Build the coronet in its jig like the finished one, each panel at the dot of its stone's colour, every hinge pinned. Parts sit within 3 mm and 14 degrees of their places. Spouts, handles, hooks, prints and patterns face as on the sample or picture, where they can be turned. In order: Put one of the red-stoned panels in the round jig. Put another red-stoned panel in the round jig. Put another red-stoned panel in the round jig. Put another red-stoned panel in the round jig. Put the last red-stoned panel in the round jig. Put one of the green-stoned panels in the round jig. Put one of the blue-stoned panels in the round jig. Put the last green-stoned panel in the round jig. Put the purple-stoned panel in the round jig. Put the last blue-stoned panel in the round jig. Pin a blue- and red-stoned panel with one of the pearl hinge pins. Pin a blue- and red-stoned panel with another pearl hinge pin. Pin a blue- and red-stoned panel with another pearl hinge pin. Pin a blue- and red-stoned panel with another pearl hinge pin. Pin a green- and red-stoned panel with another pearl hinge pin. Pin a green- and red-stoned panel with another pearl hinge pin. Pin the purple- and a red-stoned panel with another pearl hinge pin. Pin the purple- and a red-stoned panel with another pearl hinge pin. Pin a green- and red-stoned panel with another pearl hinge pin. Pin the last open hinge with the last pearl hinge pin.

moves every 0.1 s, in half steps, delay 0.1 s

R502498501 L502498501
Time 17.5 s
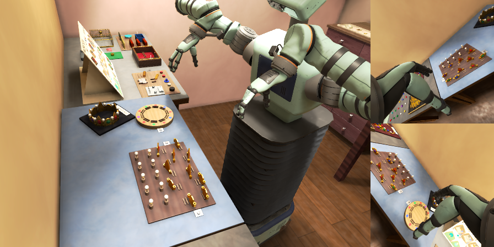C538 R504603466500600500415500448080t513490603i518589604m503590605e504567550 L551596391500600500585500552081t513510603i518411604m503410605e625573356

R503494503 L503492503
R503482503e504486501 L503482503e506478505
R503470503499500502500e509472502 L503470503499500502500e513462509
R505460504e509464502 L506460505e513454509
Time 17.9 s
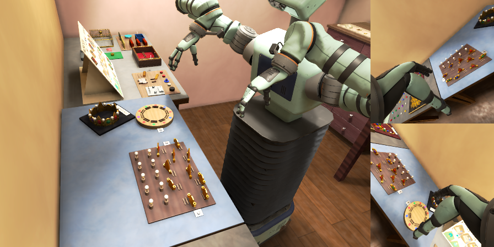C538 R504600466500600500415500448080t513490603i518589604m503590605e505564551 L551593391500600500585500552081t513510603i518411604m503410605e627568357

R506452502e510458501 L507452504e512450510
R504450501e510454501 L503450503e509450511
R502456501e510458501 L500454500e506454508
R499458502e509458502 L500458500e506456508
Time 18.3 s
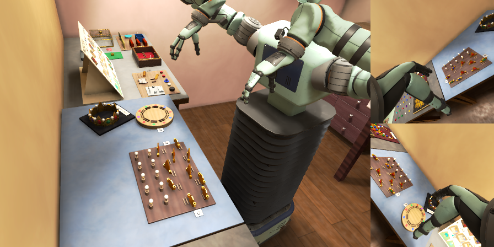C538 R505589467500600500415499448080t513490603i518589604m503590605e507554552 L552582392500600500585500552081t513510603i518411604m503410605e630557359

R500460500e509458502 L500460500e506458508
R502462501e507462501 L502462501e505460507
R502460501e507462501 L503460503e505460507
R502460501e507460501 L502460501e505460507
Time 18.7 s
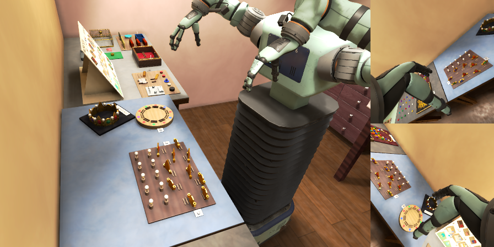C538 R505581467500600500415500448080t513490603i518589604m503590605e509544552 L552574392500600500585500552081t513510603i518411604m503410605e631547361

R502464501e506462500 L502464501e503462505
R502458501e506458500 L502458501e503458505
R502456501e507456501 L502456501e503456505
R502458501e506458500 L502458501e503456505
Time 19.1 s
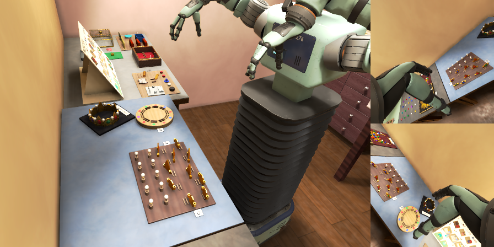C538 R505572466500600500415500448080t513490603i518589604m503590605e511535552 L552565391500600500585500552081t513510603i518411604m503410605e632538362

R502458501e506458500 L500458500e503456505
R502458501e506456500 L500458500e503456505
R500458500e506456500 L502456501e502456504
R500458500e504456498 L502458501e502454504
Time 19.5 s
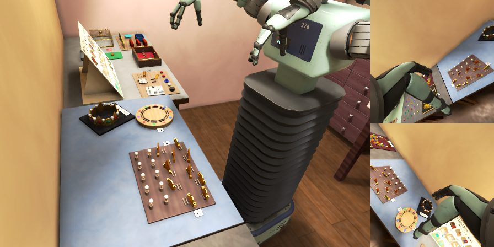C538 R505563466500600500415500448080t513490603i518589604m503590605e513525553 L552556391500600500585500552081t513510603i518411604m503410605e633528363

R502462501e503458500 L502462501e502456504
R502470501500500500500e503462500 L502470501500500500500e502460501
R502480501e501474498 L502482501e502472501
L500492500
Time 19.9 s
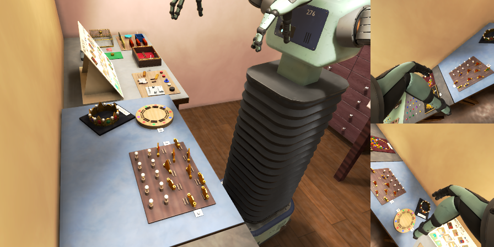C538 R505557466500600500415500448080t513490603i518589604m503590605e513517553 L552550391500600500585500552081t513510603i518411604m503410605e634519364

hold
R500496500500500500500
hold
R503494503
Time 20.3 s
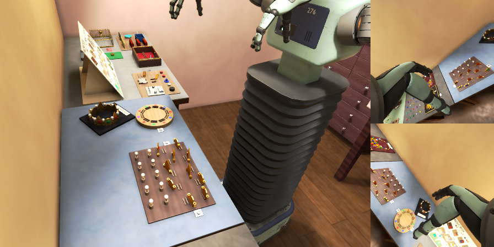C538 R504557466500600500415500448080t513490603i518589604m503590605e513517553 L551550391500600500585500552081t513510603i518411604m503410605e634519364

L505494504500500500500
B505505497
B513513492
B521522487
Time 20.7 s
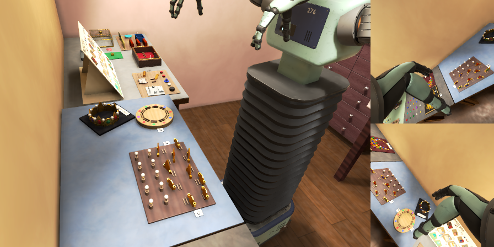C538 R504556466500600499414499449080t513490603i518589604m503590605e513517550 L550549391500600499586500551081t513510603i518411604m503410605e632519360

B529530483
B536536479
B541541476
B544544474
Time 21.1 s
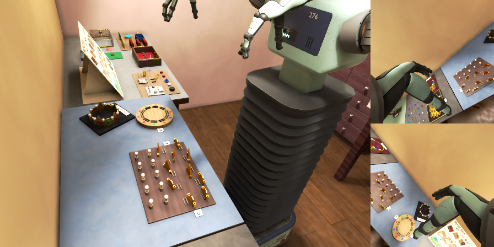C538 R497557450500600500411500454080t513490603i518589604m503590605e512517535 L539550372500600500589500546081t513510603i518411604m503410605e619519339

B545544473
B543542474
B539539476
B534534480
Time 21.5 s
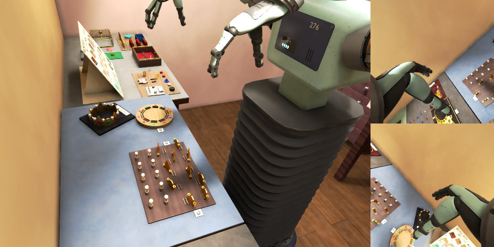C538 R487557433500600500408500462080t513490603i518589604m503590605e509517519 L522550352500600501592500539081t513510603i518411604m503410605e600519313

B528528483
B520520488
B511511493
hold
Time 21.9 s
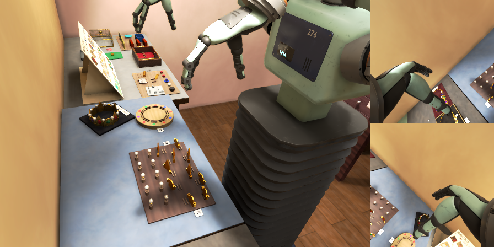C538 R482557425500600500406500465080t513490603i518589604m503590605e508517511 L514550342500600501594500535081t513510603i518411604m503410605e590519302

hold
hold
hold
hold
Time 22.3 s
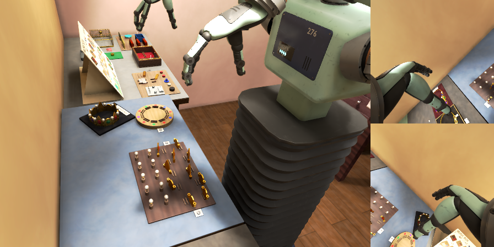C538 R483556428500600500406500465080t513490603i518589604m503590605e508517510 L515549345500600500594500535081t513510603i518411604m503410605e590519302

hold
hold
hold
hold
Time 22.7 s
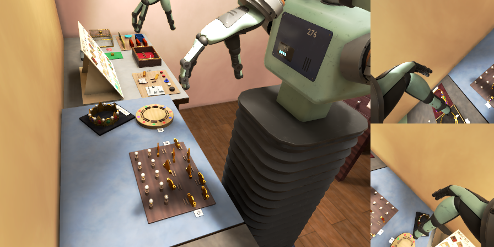C538 R482557426500600500406500465080t513490603i518589604m503590605e508517510 L514550343500600500594500535081t513510603i518411604m503410605e590519302

L505494507
hold
hold
Ri501500500m501500500
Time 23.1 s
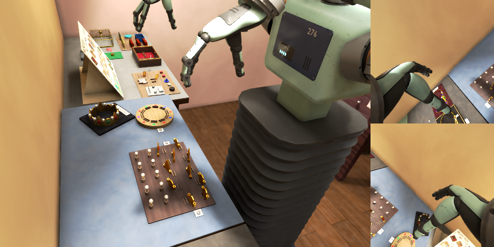C538 R483557427500600500406500465080t513490603i518589604m503590605e508517510 L514549344500600500594500535081t513510603i518411604m503410605e590519302

Ri502500500m502500500
hold
hold
hold
